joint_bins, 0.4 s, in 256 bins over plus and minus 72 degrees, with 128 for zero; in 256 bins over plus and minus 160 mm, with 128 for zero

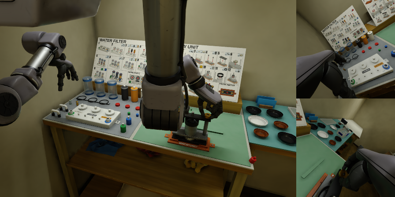R joints 5 1 84 -36 -92 94, 417 -388 156, 0 0 -100, -9 -100 0, 20, tips 15 29 124, 22 65 125, 5 63 125, -12 43 56, -28 40 51. L joints -5 -12 117 -9 -74 -5, 436 224 235, 0 0 -100, -100 0 0, 96, tips 15 12 123, 26 -105 124, 5 -106 125, -16 -106 122, -40 -102 103. Torso joints 720. Base. Camera -264 -261 569, 87 15 -47, 18 -98 1

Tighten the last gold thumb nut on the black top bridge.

128 128 128 128 129 127 47 126 123 129 128 132 129 128 130 129 128 128 128 128 128 128 128 128 128 128 128 128 255 128 128 128 128 128 128 128 128 128 128 128 128 128 128 128 128 128 128 128
